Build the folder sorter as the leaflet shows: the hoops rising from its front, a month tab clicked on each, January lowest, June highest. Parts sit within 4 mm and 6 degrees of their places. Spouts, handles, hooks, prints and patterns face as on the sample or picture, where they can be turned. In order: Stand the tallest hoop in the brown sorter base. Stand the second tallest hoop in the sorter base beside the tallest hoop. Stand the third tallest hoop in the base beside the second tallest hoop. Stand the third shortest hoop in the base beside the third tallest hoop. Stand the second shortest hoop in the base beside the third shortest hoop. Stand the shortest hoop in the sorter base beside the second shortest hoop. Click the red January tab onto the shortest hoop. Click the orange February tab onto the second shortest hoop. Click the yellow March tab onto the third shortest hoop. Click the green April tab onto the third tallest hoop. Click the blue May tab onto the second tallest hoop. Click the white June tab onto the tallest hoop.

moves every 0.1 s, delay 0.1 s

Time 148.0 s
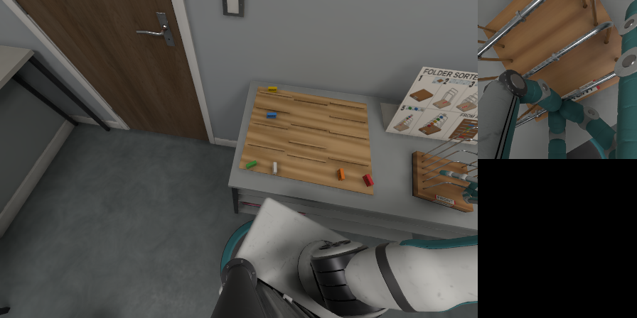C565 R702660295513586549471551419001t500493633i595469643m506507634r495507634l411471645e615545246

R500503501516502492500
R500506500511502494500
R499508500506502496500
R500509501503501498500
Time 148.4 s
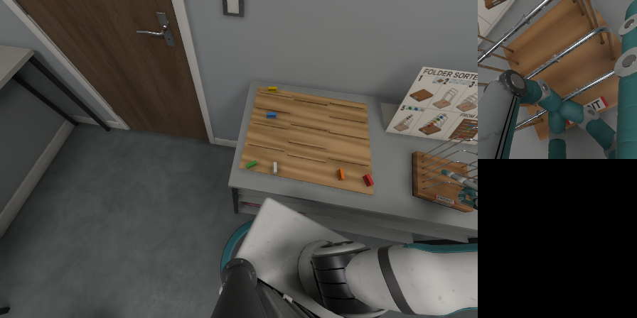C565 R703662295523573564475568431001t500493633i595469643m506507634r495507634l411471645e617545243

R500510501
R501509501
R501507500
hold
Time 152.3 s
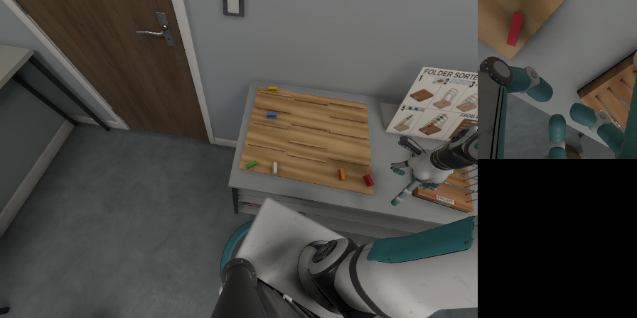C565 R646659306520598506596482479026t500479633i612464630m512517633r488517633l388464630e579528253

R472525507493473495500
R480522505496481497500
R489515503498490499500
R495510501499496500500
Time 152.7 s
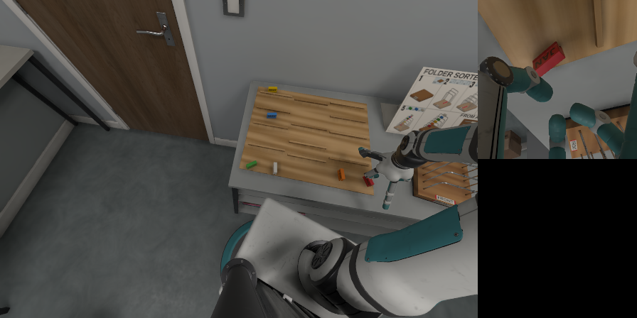C565 R635669310525597505595474516026t500479633i612464630m512517633r488517633l388464630e579529258

hold
hold
hold
hold
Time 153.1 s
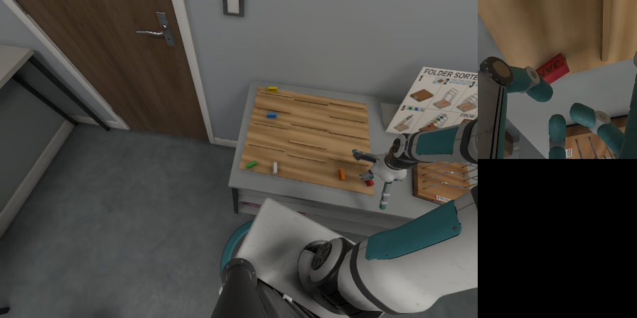C565 R634671310525597505595474518026t500479633i612464630m512517633r488517633l388464630e580530259

hold
R502500498
hold
hold
hold
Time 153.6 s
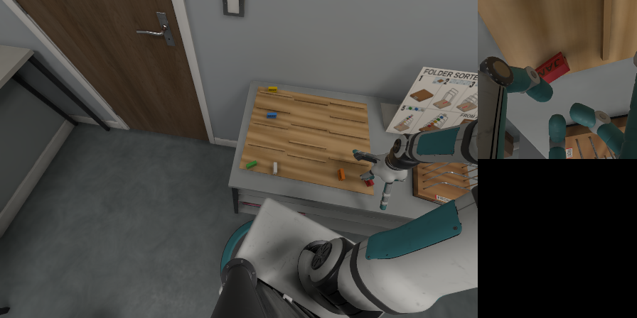C565 R635671310525597505595475518026t500479633i612464630m512517633r488517633l388464630e580530259

R500499499t500503505i504499496m496494501r505494501l498499498
Ri492502507l510503508
Rt500502505i490503508m496494501r505494501l512504510
Rt500500503i485505512m497496502r503496502l515505512
Ri484505511m499498503r501498503l516505510
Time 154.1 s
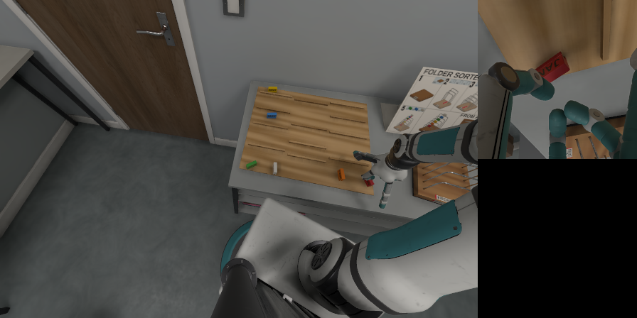C565 R635671310525597505595475518014t500481638i603466637m508511635r492511635l397467638e580530259

Rt500499502i483505510m500500504r499500504l517505510
Ri483505509m501502504r498502504l517506509
Ri482506508m502503504r498503504l518506507
Ri484506506m502503504r498503504l517506506
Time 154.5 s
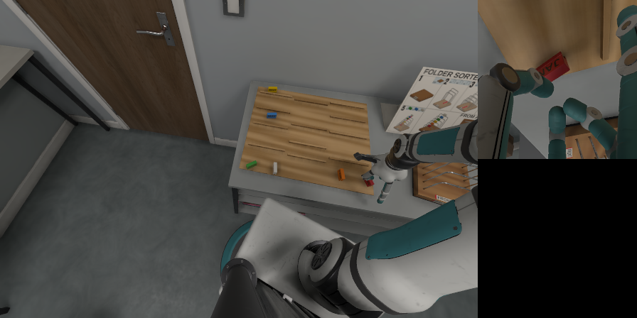C565 R635671310525597505595474518017t500480640i584472649m509512640r491512640l417473649e580530259

Ri487504504m502503504r498503504l514504504
Rt500499501i491503502m502503504r498503504l512504503
Rt500498502i493502501m503504504r498504504l509503501
Rt500497503i493502501m502503503r498503503l507502501
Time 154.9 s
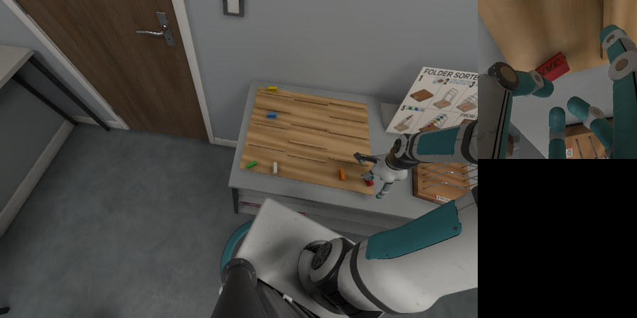C565 R635671310525597505595475518023t500480641i571477653m511516644r489515644l431478653e580530259

R500502499t500496504i493502500l506502500
R500506499t500495504i493502500r499501501l506502500
R501511499500499499500i494502500
R501515499i494502500l505502499
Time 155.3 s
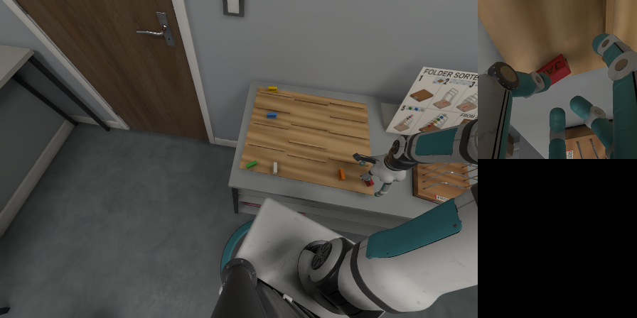C565 R635674310526597505595474519030t500474646i562480653m513518646r487518646l440480653e582531261

R501515499i494502499l505502499
R501512499i494502499l505502499
R500508499i495502499l505502499
R500504499i494502499l505502499
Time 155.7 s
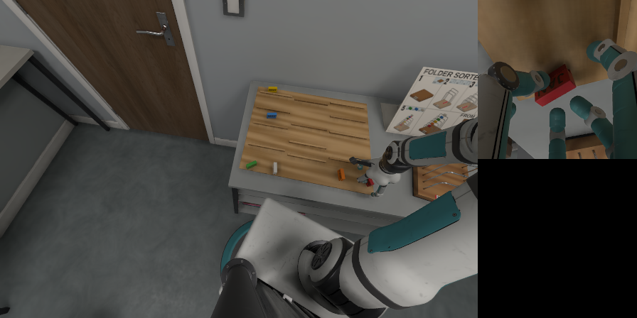C565 R635680310526597505595474519031t500474646i555482652m513518646r487518646l446483652e585533264

R500501499i494502498l505501498
Ri495502498l505501498
Ri495502498l505501498
Ri495502498l505502498
Rt500510500i492502498m495494500r505494500l508503498
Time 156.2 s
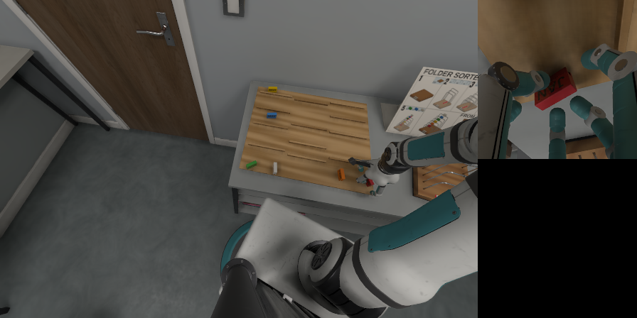C565 R635680310526596505595474519031t500474646i547485649m513518646r487518646l454485649e585533265

Rt500511501i490503501l510503501
Rt500512500i491503501m495494500r505494500
Rt500507500i492503501m496493500r504493500l508503501
Ri489504499m497495500r503495500l511504499
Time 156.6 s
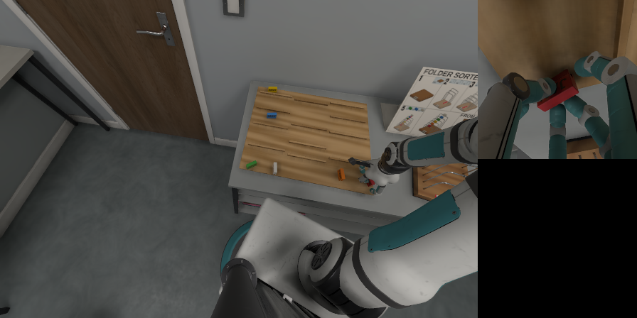C565 R635680310526596505595474519014t500485647i537488650m508512647r492513647l463488650e585533265

Rt500507498i489504499m496493499r504493499l512504498
Rt500509497i488504498m496492498r504492498l512504498
Rt500512495i488504498m495491497r505491497l512504498
Rt500513494i487503497m494488494r506488494l512503498
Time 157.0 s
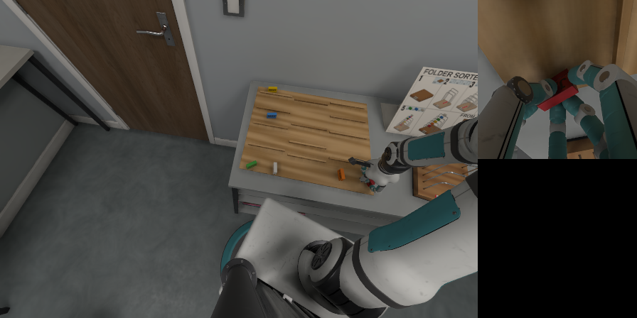C565 R635680310526596505595474519011t500486648i529491650m507511649r493511649l472492649e585533265

Rt500515491m494487492r506487492l513503496
Rt500515489m496488493r504488493
hold
hold
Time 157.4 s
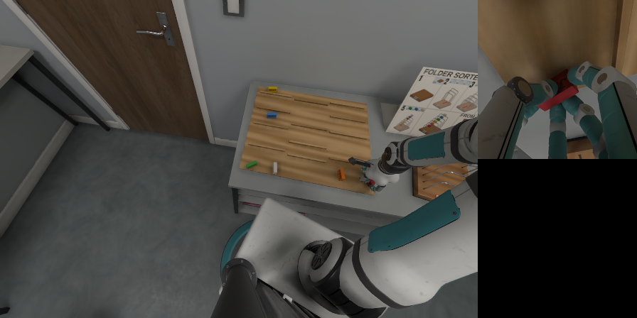C565 R635680310526596505595474519010t500487647i529491650m507511649r493511649l473492650e585533265

R500497499
R500492499
R500482499
R500475499
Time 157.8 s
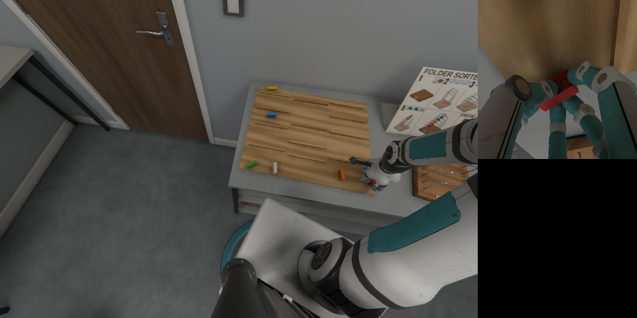C565 R635676310526596505595474519010t500487646i529491650m507511649r493511649l473492650e583532262

R500477499
R500483499
R501491499
hold
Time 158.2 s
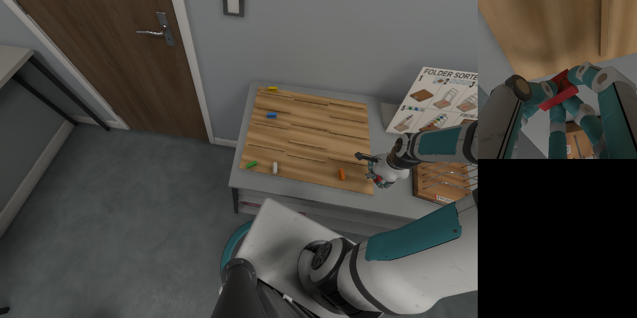C565 R635669310526596505595474519010t500487646i529491650m507511649r493511649l473492650e579529257

hold
hold
R504498498500498500500
R510496496499496501500
R519493493497493501500
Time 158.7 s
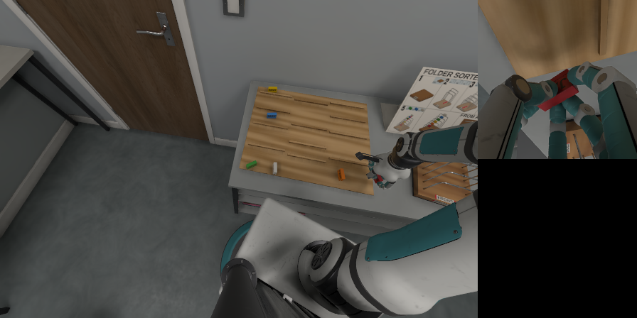C565 R637669309526597505594474521010t500487646i529491650m507511649r493511649l473492650e580529257

R528490491495490501500
R536488488495488502500
R540487487495486503500
R542486486496483503500
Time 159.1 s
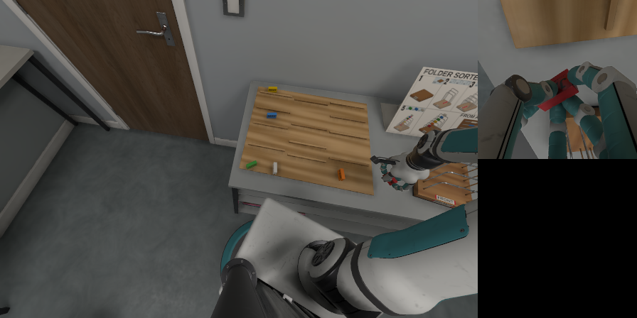C565 R650664305522597502590478537010t500487646i529491650m507511649r493511649l473492650e585530256

R543486486497482503500
R542486485498482503500
R542486485499481503500
R542485485500480503500
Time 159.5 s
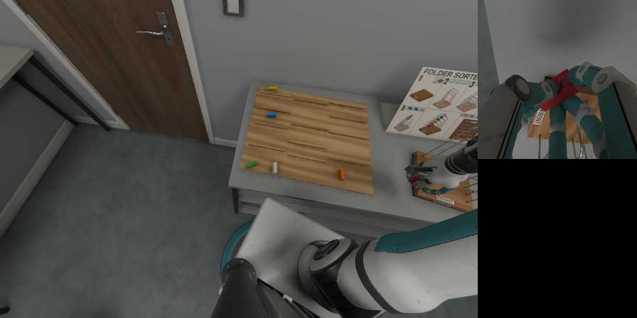C565 R668659300516599504578485560010t500487646i529491650m507511649r493511649l473492650e593533254

R542486485501479502500
R542486486503479501500
R541486486504478501500
R539488488505479500500
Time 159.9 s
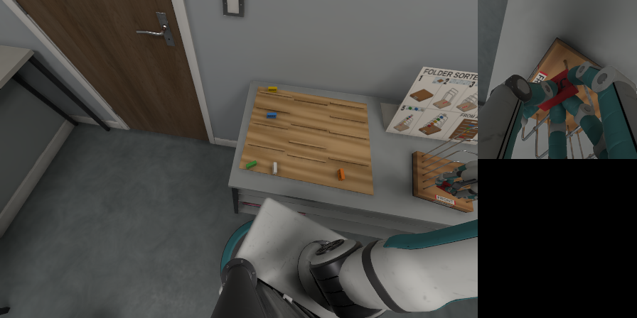C565 R687653294511599511556485581010t500487646i529491650m507511649r493511649l473492650e602537252

R536492492505481498500
R529496498504485498500
R520500504503489498500
R511503506
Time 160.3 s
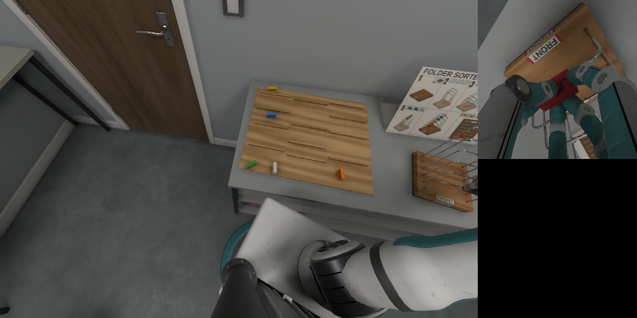C565 R701650292507598519534479592010t500487646i529491650m507511649r493511649l473492650e611543251

R504503506
hold
R499499501
hold
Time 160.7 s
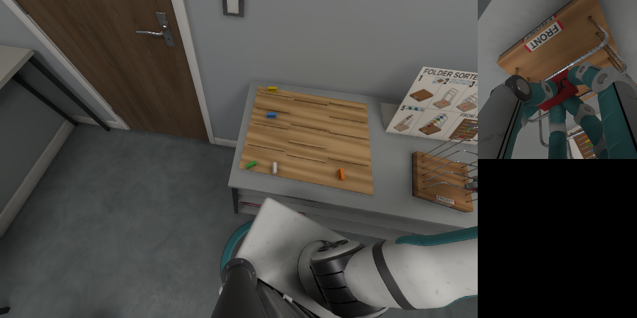C565 R703651294508598520531478593010t500487646i529491650m507511649r493511649l473492650e612544252

hold
hold
hold
R498499500
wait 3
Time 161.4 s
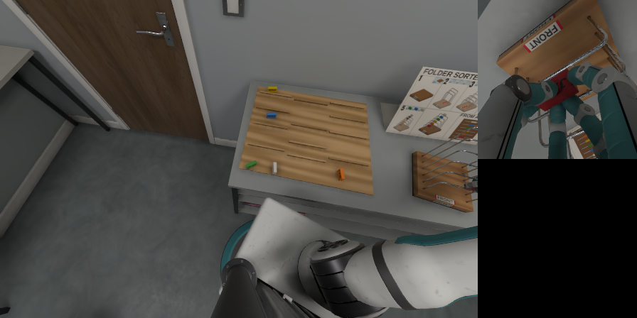C565 R703652295508598520531478593010t500487646i529491650m507511649r493511649l473492650e612544252

R499502500
R499505501
R499508501
R499509501499501500500
R499508500
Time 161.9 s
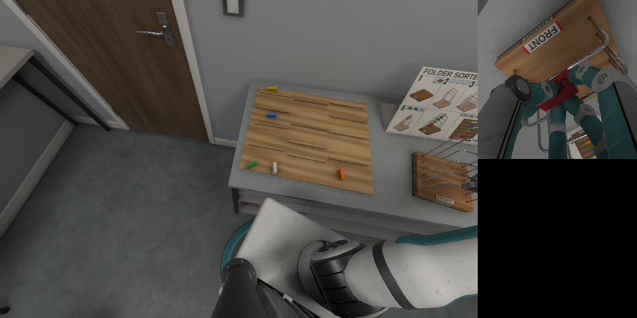C565 R703654295508598520531478593010t500487646i529491650m507511649r493511649l473492650e613545253

R499506500
R499504498
R499502497
R498500496
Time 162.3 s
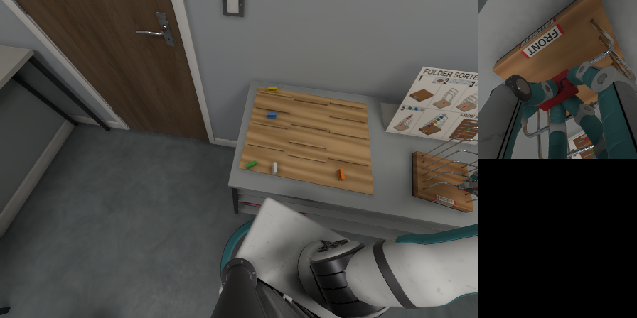C565 R703657295508598519532479592010t500487646i529492650m507511649r493511649l473492650e614546253

R498500497
hold
R499499499
hold
hold
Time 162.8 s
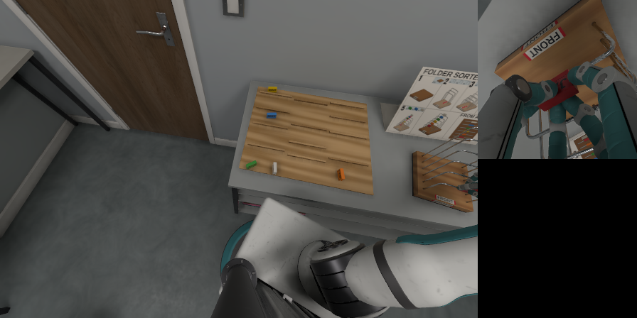C565 R703657294508598520532479592010t500487646i529492650m507511649r493511649l473492650e614545253

Rt500490498i510497500m505506500r495506500l491497500
Ri508497499l493498499
Rt500490498l493498499
Rt500488500i509497499m504506500r496506500l492497499
Rt500494502i506498498m502503499r498503499l492497499
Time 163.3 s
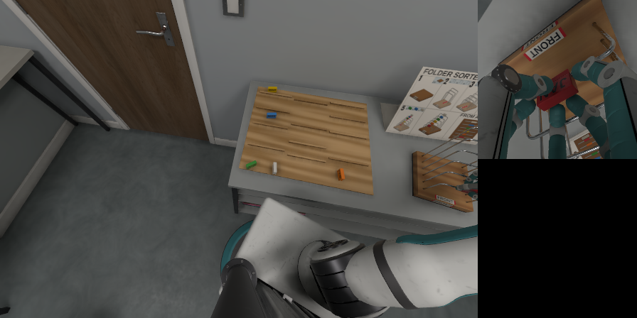C565 R703657294508598519532479592024t500478644i535489650m511515648r489515648l467490649e614545253

Rt500498503i504498498l493497499
R499499499i501499498l496498498
Rm500500499r500500499
Rt500501500
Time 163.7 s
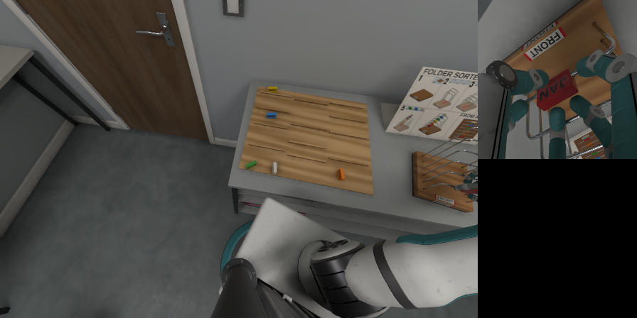C565 R703657294508598519532479592031t500473647i540487647m513518647r487518647l460487647e614545253

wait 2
R499498500
R499496500
R499493500
R498490499
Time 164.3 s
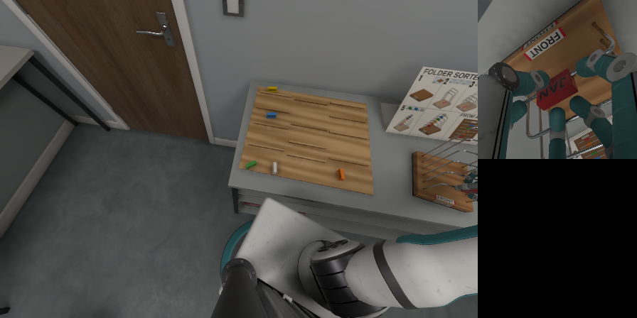C565 R703656294508598519532479592030t500474647i540487647m513518647r487518647l459487647e613545253

R494486499500497500500
R486484500500494500500
R474485503499488501500
R461488507498481501500
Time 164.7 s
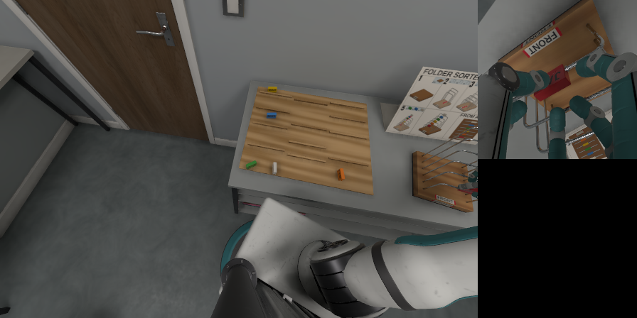C565 R700652294507598520528479594030t500474647i540487647m513518647r487518647l459487647e610542252

R450493511498474502500
R443497513499469502500
R440500515499467502500
R439501515499466502500
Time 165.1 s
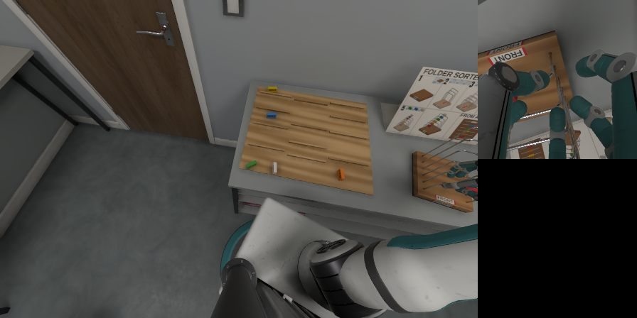C565 R676649299497598518486482597030t500474647i540487647m513518647r487518647l459487647e597534252

R440504515500466502500
R441508514501467503500
R442513514502468503500
R442517514502468502500
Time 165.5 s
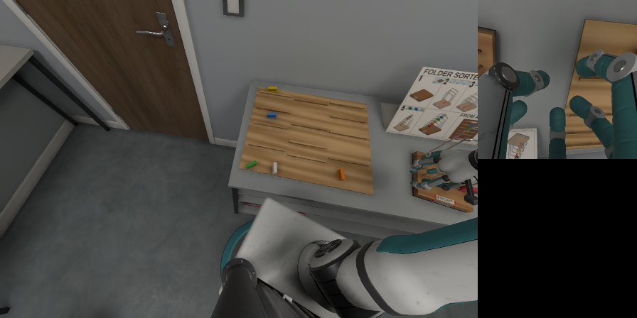C565 R650651306486598514441481578030t500474647i540487647m513518647r487518647l459487647e588531253

R443520514502468502500
R444521514502468502500
R446522513503469502500
R450522512503470502500
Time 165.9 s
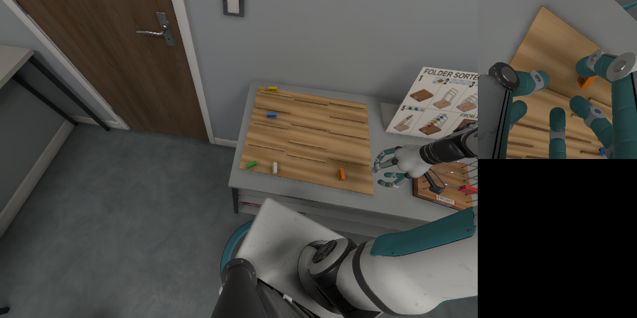C565 R625661312479597507411478541030t500474647i540487647m513518647r487518647l459487647e583530257

R460521509502476502500
R471519507502483502500
R484514503501490501500
R494508500501496500500
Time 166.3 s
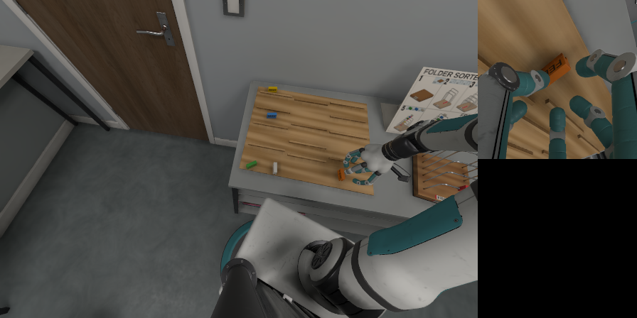C565 R609670316475597502404475509030t500474647i540487647m513518647r487518647l459487647e583532263

R499504499
hold
hold
hold
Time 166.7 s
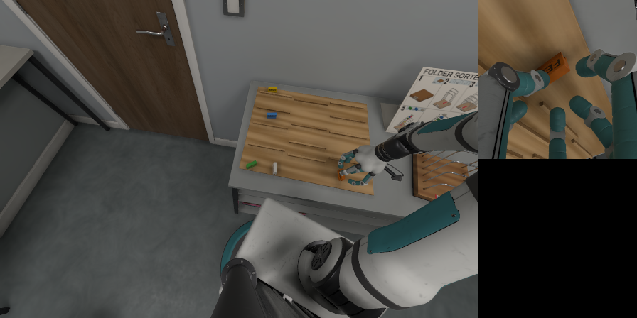C565 R608672316475597502404475508030t500474647i540487647m513518647r487518647l459487647e584533264

hold
hold
R501499498
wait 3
R500502499
R500506499
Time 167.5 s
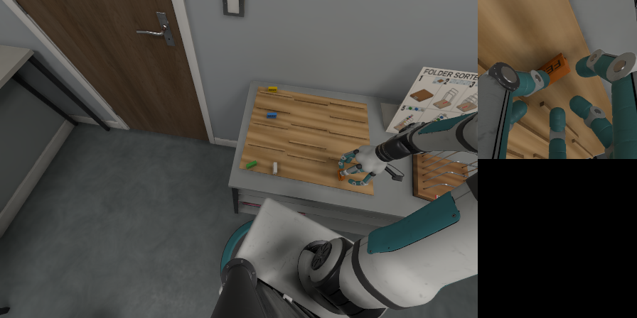C565 R609671316475597502404475508030t500474647i540487647m513518647r487518647l459487647e584533264

R500511499500499501500
R499514498
R499514498
R500512499
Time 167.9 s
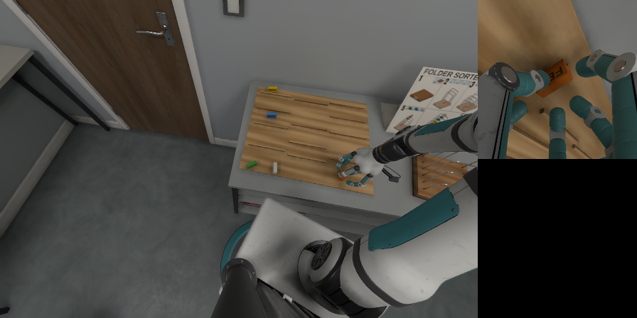C565 R608676316474596502404474507030t500474647i540487647m513518647r487518647l459487647e586535267

R500508499
R500504499
hold
hold
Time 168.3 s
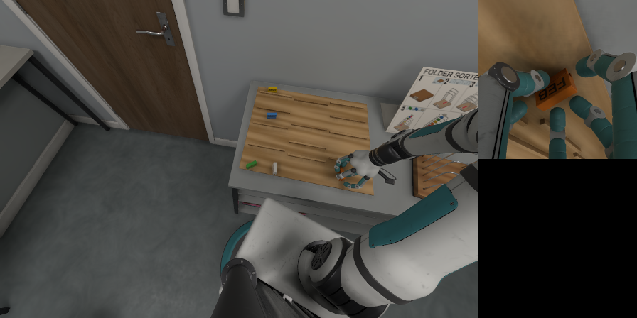C565 R608680316474597502404474507030t500474647i540487647m513518647r487518647l459487647e588536269

hold
Rt500512501i493502502m495494500r505494500l507503502
hold
Rt500513499i493502502m495494500r504494500l507503502
Ri491503501m496494500r504494500l508502501
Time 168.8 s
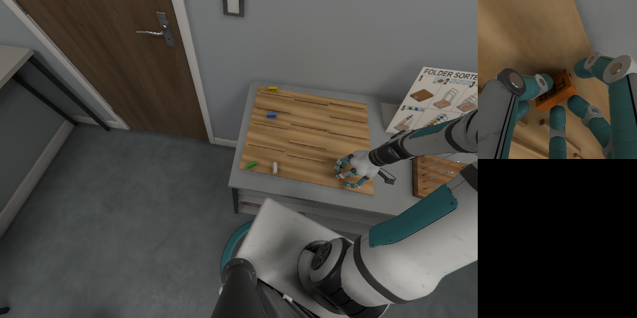C565 R608680316474597502404474507017t500483648i536488649m509513647r491513647l464489648e588536269

Rt500505498i490503499m497494499r504494499l509503500
Rt500507497i489504498m496493499r504493499l510503499
Rt500509496i488504497m496492498r504492498l511504498
Rt500512495i488504497m496490497r504491497l512504497
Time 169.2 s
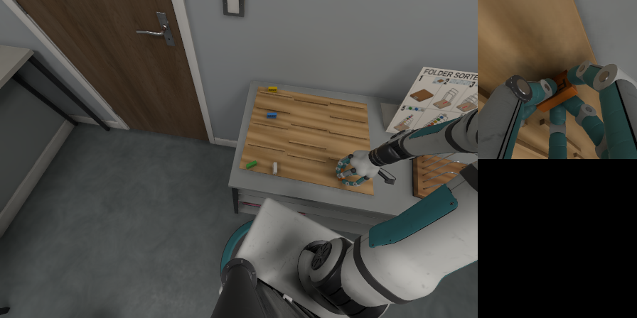C565 R608680316474597502404474507012t500486648i528491649m508511649r492511649l471491649e588536269

Rt500513494m494487494r506488494l513503497
Rt500514492m494487492r506487492
Rt500515491i488503496m496489494r505488493
hold
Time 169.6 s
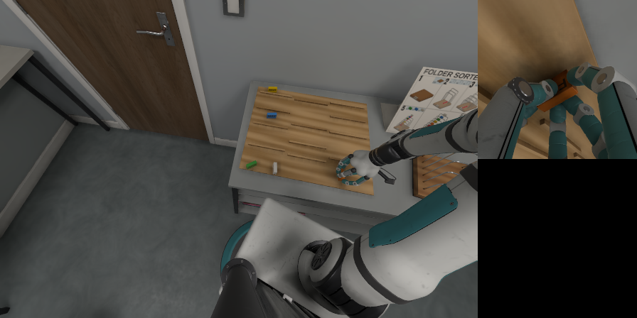C565 R608680316474597502404474507010t500487648i528492650m507511649r493511649l472491650e588536269

hold
R500496499
R500492499
R500483499
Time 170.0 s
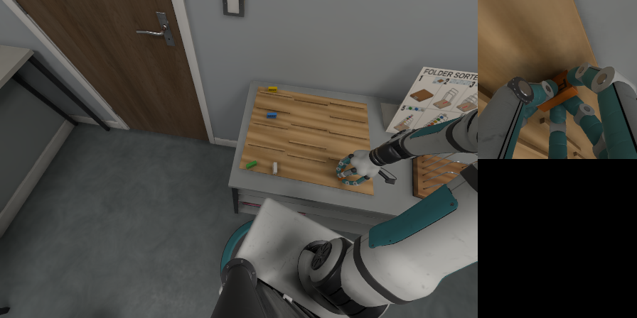C565 R608679316474597502404474507010t500487647i528492650m507511649r493511649l472492651e587536268

R500475499
R500476499
R500483499
R500491499
